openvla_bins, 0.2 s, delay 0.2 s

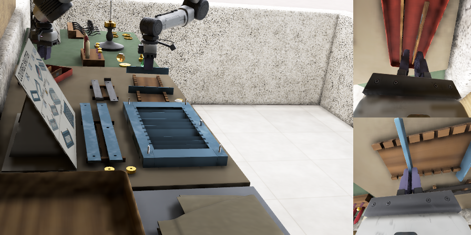R -123 -221 2027, -9 93 35, 16 36 -92, 5. L -550 -258 1950, -10 93 36, -96 -18 19, 16. Base. Camera 1412, 9 -93 -36

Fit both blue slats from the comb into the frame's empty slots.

87 120 132 107 105 110 0 172 134 122 125 153 138 64 128 128 128
